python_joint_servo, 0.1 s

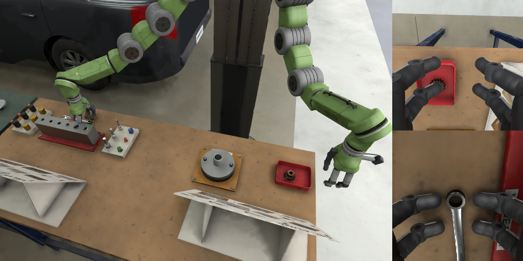R joints 54 45 0 35 152 94 100, 419 -653 0, 2 -2 -100, 100 -4 2, 32, tips 18 -24 131, 18 24 130, -18 24 131, -18 -24 131. L joints 27 21 29 63 60 -148 -148, 535 430 147, 0 0 -100, 100 -1 0, 40, tips 18 28 147, 18 -28 147, -18 -28 147, -18 28 147. Torso joints 844. Base. Camera 1052 140 885, -61 -21 -76, -28 96 -4
right.servo_j([0.934, 0.788, 0.003, 0.611, 2.651, 1.642, 1.749])
right.gripper.move(0.032)
right.move_thumb(0.018, -0.024, 0.131)
right.move_index(0.018, 0.024, 0.130)
right.move_middle(-0.018, 0.024, 0.131)
right.move_ring(-0.018, -0.024, 0.131)
left.servo_j([0.477, 0.372, 0.505, 1.091, 1.051, -2.583, -2.576])
left.gripper.move(0.040)
left.move_thumb(0.018, 0.028, 0.147)
left.move_index(0.018, -0.028, 0.147)
left.move_middle(-0.018, -0.028, 0.147)
left.move_ring(-0.018, 0.028, 0.147)
torso.move(0.844)
base.move(0.000, 0.000, 0.000)

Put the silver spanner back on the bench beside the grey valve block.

right.servo_j([0.935, 0.809, 0.016, 0.594, 2.626, 1.698, 1.726])
right.gripper.move(0.033)
right.move_ring(-0.018, -0.023, 0.131)
base.move(0.000, 0.000, 0.001)
